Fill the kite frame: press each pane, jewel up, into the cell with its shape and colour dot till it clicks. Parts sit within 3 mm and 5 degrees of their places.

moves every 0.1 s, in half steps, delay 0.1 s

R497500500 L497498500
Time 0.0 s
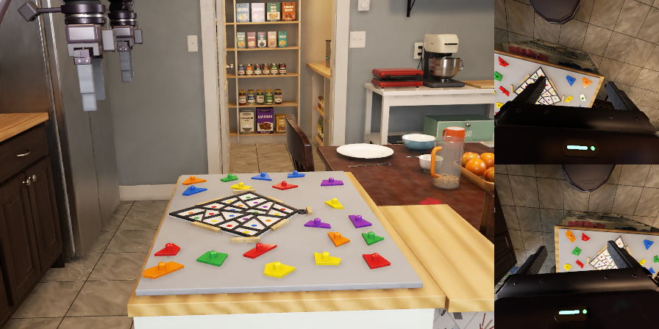C516 R435532449500600501483499598110e393463386 L425532552500600500483500599110e351459572

B503502499
R499498498 B509506496
L500500500 B518512492
B527519488
B535524484
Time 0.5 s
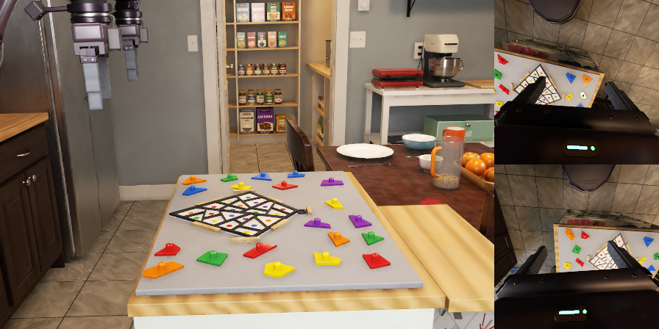C516 R440532452500600501485499599110e398463391 L432532554500600500486500599110e360459577

B541527481
B545530480
B547531479
B547531479
B545530480
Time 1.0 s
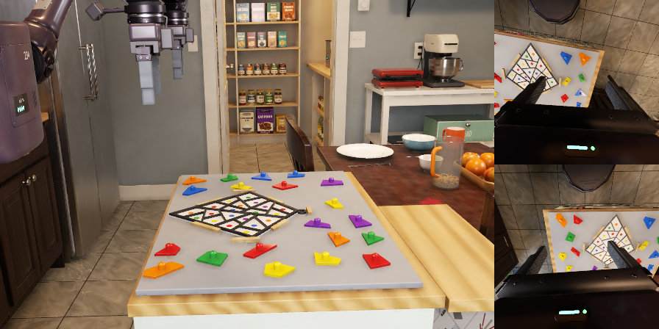C516 R461532464500600500493500600110e413463405 L461532567500600500493500600110e389459594

B542528481
B537524483
B530520486
B521515490
B512509494
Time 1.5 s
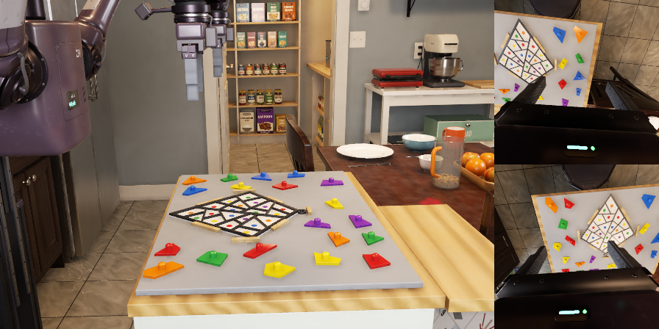C516 R478533472500600500499500600110e425463415 L484533574500600500499500600110e413459606

hold
hold
hold
hold
R504502502
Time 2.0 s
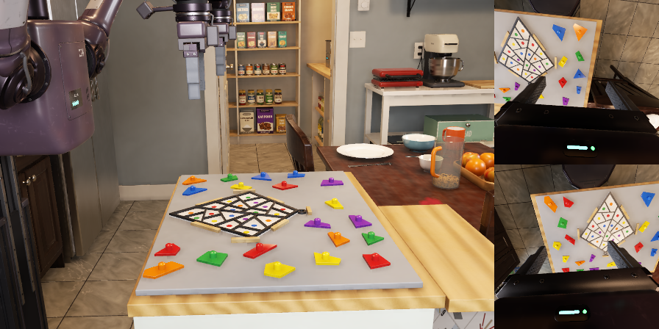C516 R477532471500600501499499600110e426463416 L483532574500600500500500600110e414459606

hold
hold
hold
hold
hold
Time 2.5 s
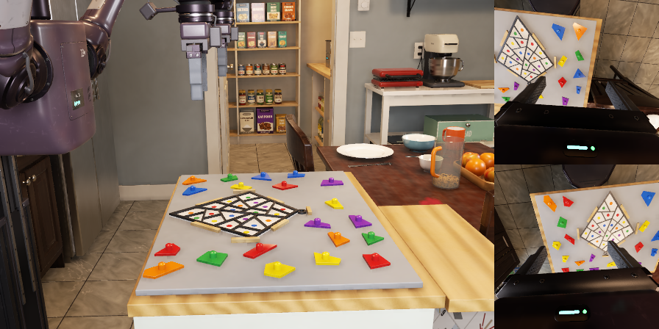C516 R477532472500600500499500600110e426463416 L484532574500600500499500600110e414459606

hold
L500500503
L497500508500498500500
L492500515499496498500
L487500522499496498500
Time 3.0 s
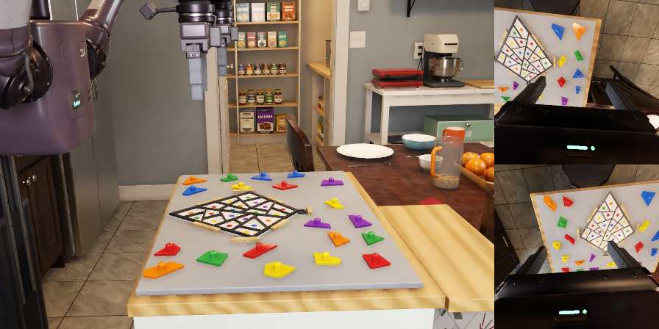C516 R478532472500600501499499600110e426463416 L484532576500600499498501600110e413460607

L484500530497494500500e484500509
L482502537496492501500e481502512
L480504541496492501500e478506517
L477508544496490501500e474510522
L471510546494490500500e470512526
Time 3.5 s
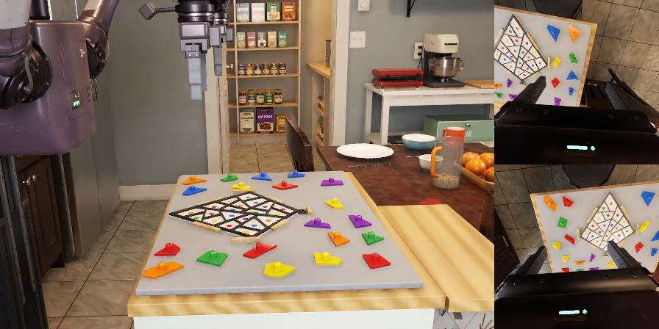C516 R477532472500600501499499600110e426463416 L479534587500600496491504599110e406461613

L466514546493490501500e466516528
L462520544489490502500e465520530
L459526541487490503500e464526532
L458530537487492503500e462530533
L457536530484494503500e464536534
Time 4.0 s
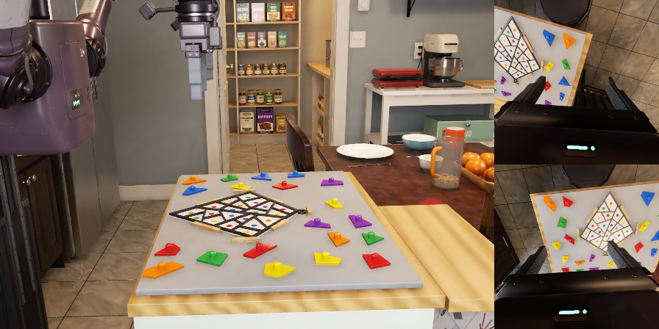C516 R477532472500600501499499600110e426463416 L469540599499599484481515597110e395469622

L458540519480496502500e462544536
L460542509479498500500e464550534
L465540499479502497500e468554533
L474538488478506496500
L482538476478508493500
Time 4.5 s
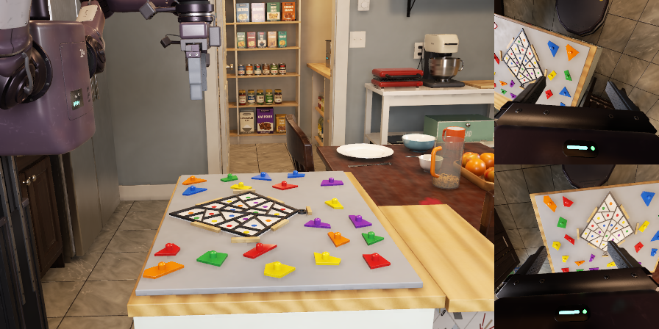C516 R477532472500600501499500600110e426463416 L460552601500593464482535592110e384483632

L491534468478512490500e487564527
L497528460478516487500e496566525
L503524455478520484500e504568523
L508522445480522483500e513568521
L510518435481524482500e523566514
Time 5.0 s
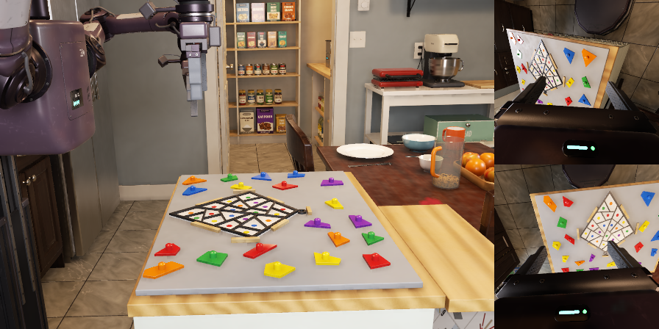C516 R477532472500600500499500600110e426463416 L460560590504583445502555583110e382501639

L512514428481528482500e529562515
L511510421483530480500e539564511
L510504417486532481500
L508500416489536478500
L504500414490538480500
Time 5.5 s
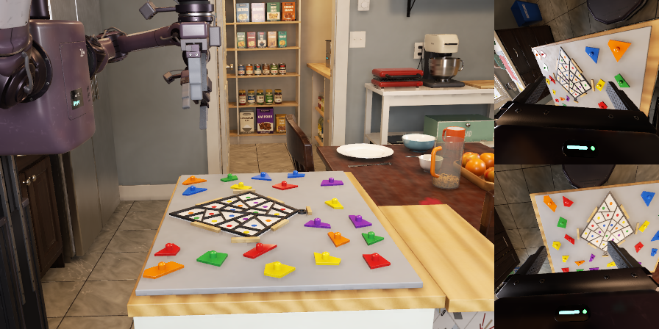C516 R477532472500600500499500600110e426463416 L464563569499574432537563568110e393516641

L500496412493538480500e567534494
L496494416497538479500e566510493
L491494420499540477500e567498489
L487496424501540477500e570494486
L484498434506540479500e571486480
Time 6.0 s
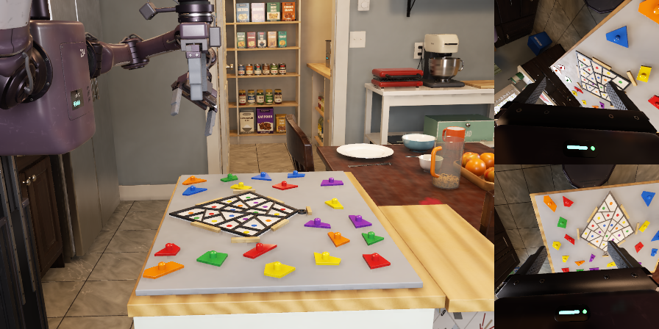C516 R477532472500600500499500600110e426463416 L463562546488573433571554546110e411519638

L482500444508538479500e565476477
L481502451510536478500e558470475
L480506462513536478500e553458472
L481510472514534480500e546452470
L483510480515532481500e540448470
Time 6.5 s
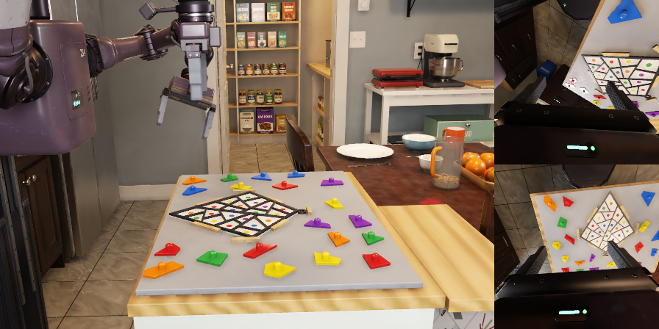C516 R477532472500600500499500600110e426463416 L458564534482583447592534521110e426510632

L486512491518530481500e536448468
L490514498520526483500e530448468
L494514505520524483500e522444467
L498512513521522484500e516442470
L500512518519520486500e509444471
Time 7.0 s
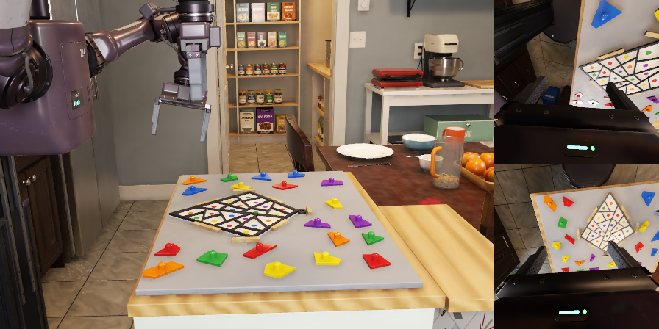C516 R477532472500600500499500600110e426463416 L457568534485593468599516501110e433494624

L500510521519518486500e503446470
L503508524521516487500e503450473
L505506527519512488500e499454472
L507504529518510490500e496458474
L507500526516510491500e496462477
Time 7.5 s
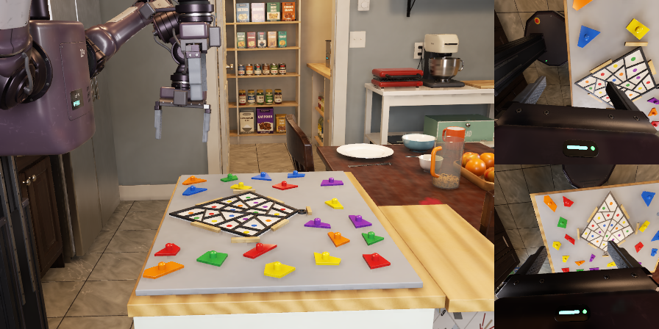C516 R477532472500600501499499600110e426463416 L458570541493599487599505489110e432481616

L505500524513508491500e494466478
L505500524512506492500e493470483
L506498522510506494500e494476484
L505498517509504495500e495482486
L502498514507502496500e498486489
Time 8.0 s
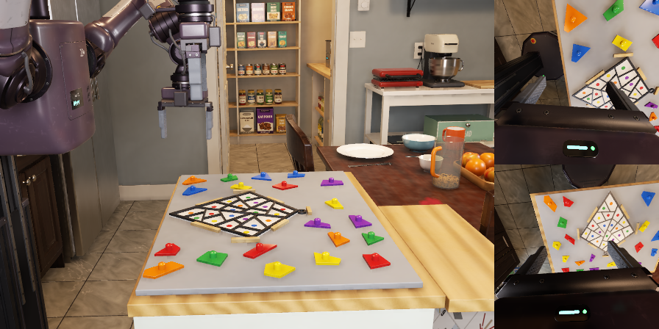C516 R477532472500600501499499600110e426463416 L460570548499600498599501483110e430474612

L501498510504502499500e499490490
hold
L498498501502500499500
hold
hold
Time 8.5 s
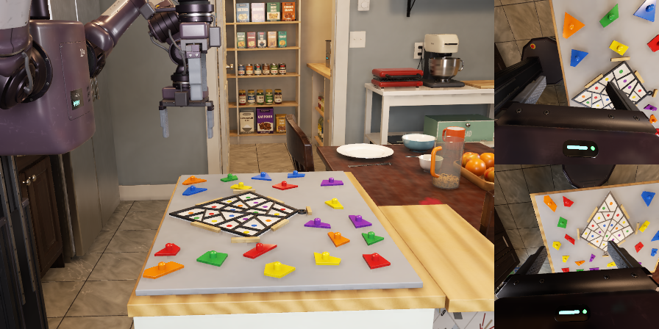C516 R477532472500600501499499600110e426463416 L461570549500600500598500482110e429472611

hold
hold
L496498498
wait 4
R500498497
R503496492500502497500
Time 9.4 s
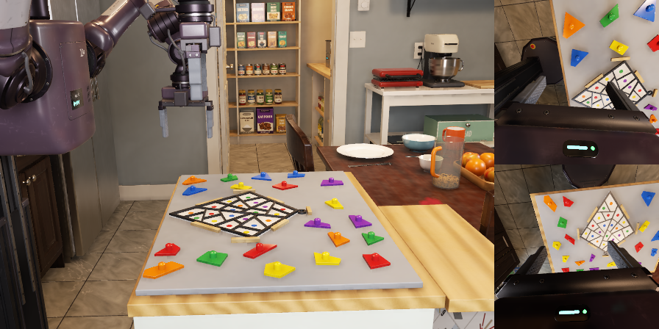C516 R478532472500600501499499600110e426463416 L461570549500600500598500482110e429472611

R507496483503502495500e489500491
R510494478505502493500e482498489
R512490474503502492500e481498487
R515490468505504490500e477500483
R519490464506506489500e473502478
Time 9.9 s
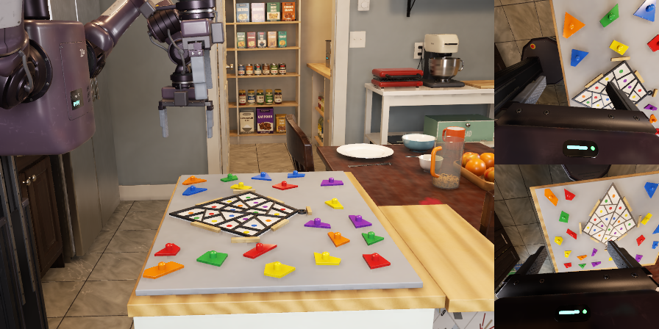C516 R481531465507600504502496600110e420463412 L461570549500600500598500482110e429472611

R521488460507506486500e469502477
R521486455508504485500e463506474
R520486450511504485500e459510469
R522486449512506484500e458514468
R522488449513506481500e457518466
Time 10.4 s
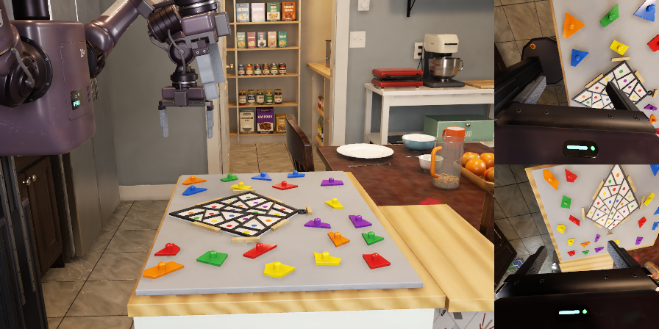C516 R488527453520597512506486599110e409466403 L461570549500600500598500482110e429472611

R520488450514504480500e453522464
R520490450517504480500e453528464
R519492452518504479500e454536463
R517496456520504480500e457544460
R514500458523506480500e461550462
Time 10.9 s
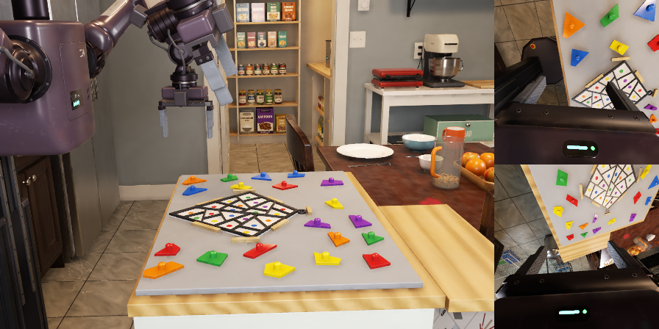C516 R494525439539588527505469595110e396475392 L461570549500600500598500482110e429472611

R514504461524506482500e463556464
R512510465527506485500e471560467
R509518468528508489500e478566469
R507526475527508495500e488570471
R507536483530508501500e499574474
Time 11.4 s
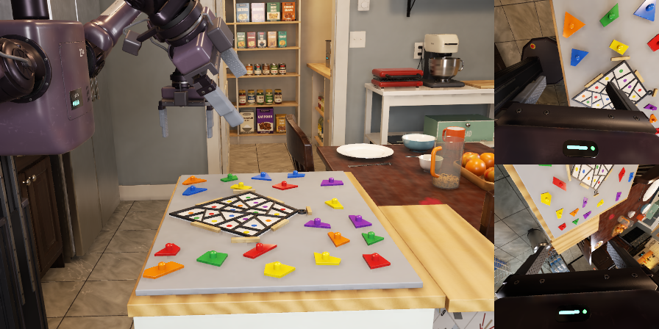C516 R498530429551573545506445583110e388493383 L461570549500600500598500482110e429472611

R506544495531506505500e507576478
R506550510529502506500e518574484
R507554529528498510500e528570486
R508554546526492512500e546572492
R507554563522488513500e553572496
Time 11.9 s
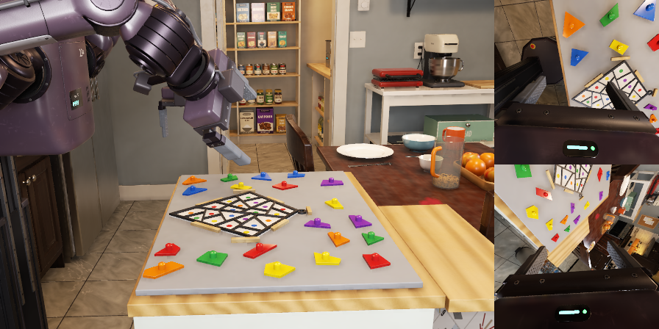C516 R501544433546561564511424565110e393513379 L461570549500600500598500482110e429472611

R506550577519484513500e559562504
R506546588516482512500e570552507
R504540598511478512500e575538516
R498538600505476512500e579526521
R495532600501476510500e582512524
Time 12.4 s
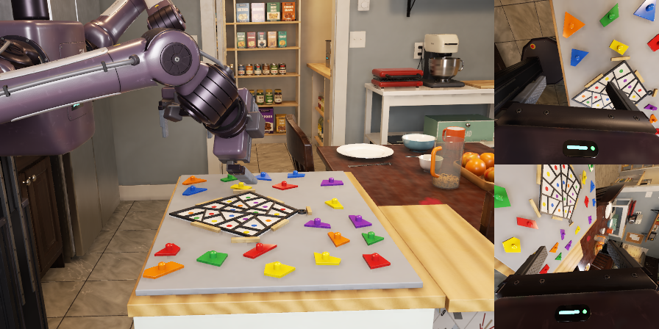C516 R503556458525557579509418556110e412525382 L461570549500600500598500482110e429472611

R489534597495474510500e580502531
R486532590489474509500e581490535
R482530580485474508500e574478539
R480530568483476505500e570470537
R482530556479478503500e566462538
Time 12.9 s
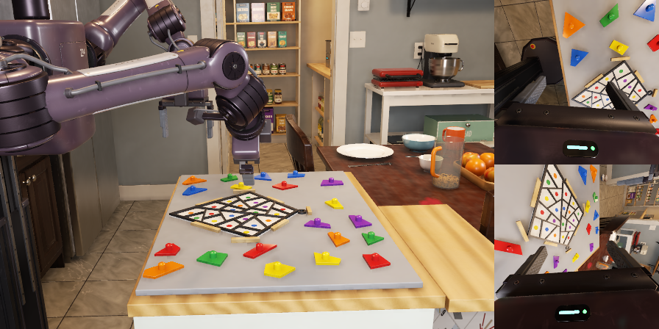C516 R500566481501566576501424566110e432521391 L461570549500600500598500482110e429472611

R483530541474480504500e561454545
R487528525472482501500e552448547
R491526511470484499500e544444544
R496524498469486498500e538444546
R502518487468490496500e532440549
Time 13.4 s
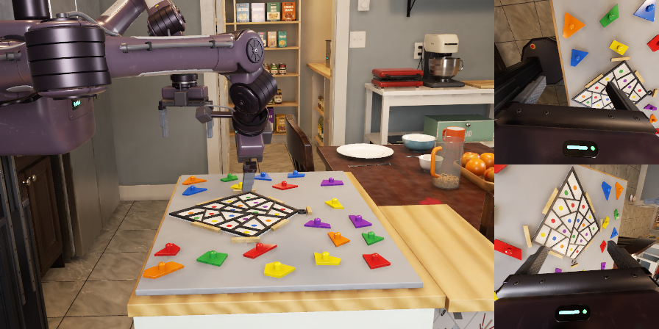C516 R497574487489583554489445582110e445507402 L461570549500600500598500482110e429472611

R506514476469492495500e524442545
R509508468469494495500e517442544
R512504463471496494500e513446542
R514498458471498494500e509450540
R517492456472500493500e505454539
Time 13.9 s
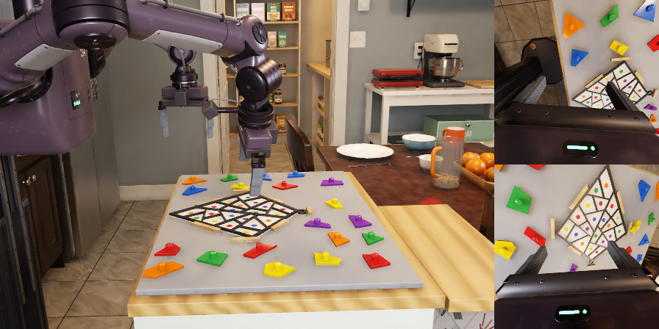C516 R501576478491596528482471594110e448491413 L461570549500600500598500482110e429472611

R517488456475500493500e502458536
R516486457478500493500e499462533 L497498500
R515484460481502493500e499466530
R514484464482502495500e500472527
R510484470485502495500e500476524
